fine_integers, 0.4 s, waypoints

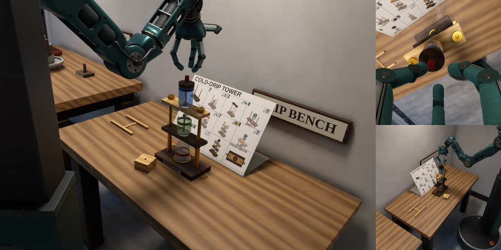R 449 -336 401, -1 0 -100, -96 28 1, 34, tips 0 -27 152, 22 13 152, -21 12 152. Base. Camera -543 -306 687, 89 -4 -45, -1 -100 6
44938,-33572,40099,18841,-25068,-85,3446,0,-2690,15199,2177,1257,15221,-2126,1227,15165,0,0,0

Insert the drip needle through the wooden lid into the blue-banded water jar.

36102,-35911,40613,18371,-25430,-36,7005,0,-4390,15199,3777,2157,15221,-3733,2120,15270,-2,0,-3
